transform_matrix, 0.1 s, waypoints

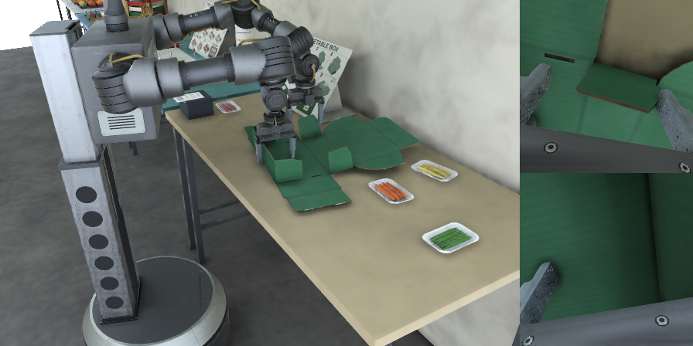R 485 -40 833, 2 1 -100, -99 -12 -2, 100. L 611 91 891, 1 0 -100, 99 13 1, 101. Base. Camera 269 -1344 1517, 11 86 -49, 99 -14 -3
right matrix: 0.125 -0.992 0.024 0.485 -0.992 -0.125 0.005 -0.040 -0.002 -0.024 -1.000 0.833; gripper: 0.100
left matrix: -0.132 0.991 0.013 0.611 0.991 0.132 0.000 0.091 -0.002 0.013 -1.000 0.891; gripper: 0.101
base: 0.000 0.000 0.000

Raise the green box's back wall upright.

right matrix: 0.126 -0.992 0.000 0.487 -0.992 -0.126 0.004 -0.041 -0.004 0.000 -1.000 0.826
left matrix: -0.131 0.991 0.003 0.580 0.991 0.131 -0.001 0.086 -0.002 0.003 -1.000 0.911; gripper: 0.100
